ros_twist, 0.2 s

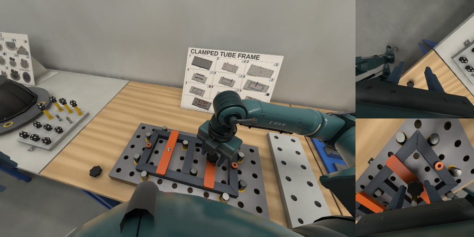R 316 -171 940, 0 0 -100, -82 -57 0, 50. L 342 394 993, 1 0 -100, 99 12 1, 54. Base. Head -11 45. Camera 109 -16 1350, 69 -14 -71, -20 -98 0

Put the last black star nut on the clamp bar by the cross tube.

right_twist: {linear: {x: 0.000, y: 0.000, z: 0.000}, angular: {x: 0.00, y: 0.00, z: 0.00}}
right_gripper: {position: 0.050}
left_twist: {linear: {x: 0.000, y: 0.000, z: 0.000}, angular: {x: 0.00, y: 0.00, z: 0.00}}
left_gripper: {position: 0.054}
cmd_vel: {linear: {x: 0.000, y: 0.000}, angular: {z: 0.00}}
head: {pan: 0.00, tilt: 0.00}
